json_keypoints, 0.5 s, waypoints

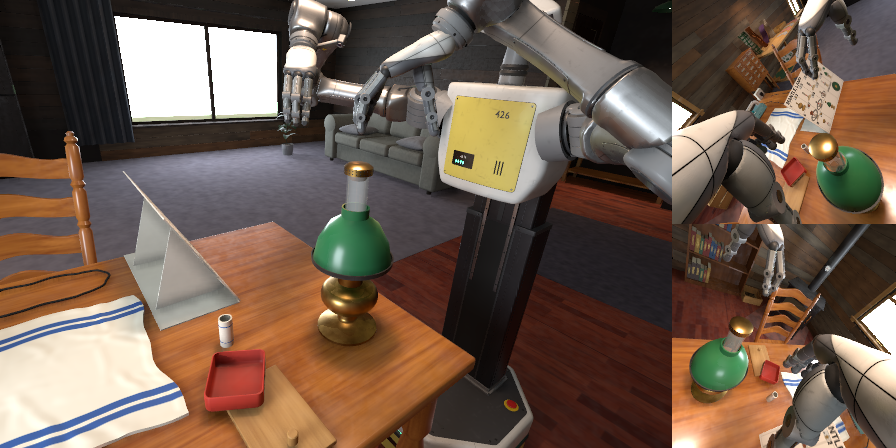R 545 -204 1218, 0 0 -100, 66 75 0, 104, tips 9 -10 133, 25 112 135, 6 113 135, -11 113 131. L 537 73 1234, -1 1 -100, -75 66 1, 104, tips 9 10 133, 25 -112 135, 6 -113 135, -11 -113 131. Base. Camera 1005 504 1317, -57 -72 -40, -79 61 5
{"right": {"points": [545.2, -203.3, 1338.0, 503.8, -250.1, 1218.3, 585.6, -157.3, 1217.7], "thumb": [8.8, -10.0, 133.1], "index": [24.9, 112.4, 134.9], "middle": [6.5, 112.8, 135.3], "ring": [-11.4, 113.2, 131.3]}, "left": {"points": [538.0, 72.3, 1353.5, 490.6, 114.2, 1234.3, 583.7, 32.7, 1232.8], "thumb": [8.8, 9.9, 133.1], "index": [24.9, -112.5, 134.8], "middle": [6.5, -112.6, 135.3], "ring": [-11.4, -113.3, 131.3]}, "base": [0.0, 0.0, 0.000]}

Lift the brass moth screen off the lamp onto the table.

{"right": {"thumb": [8.8, -9.9, 133.1], "index": [24.9, 112.2, 134.9], "middle": [6.5, 112.7, 135.4], "ring": [-11.4, 113.0, 131.4]}, "left": {"points": [546.2, -4.3, 1319.5, 504.6, 42.2, 1199.8, 587.2, -49.9, 1199.2]}, "base": [0.4, -0.8, 0.000]}
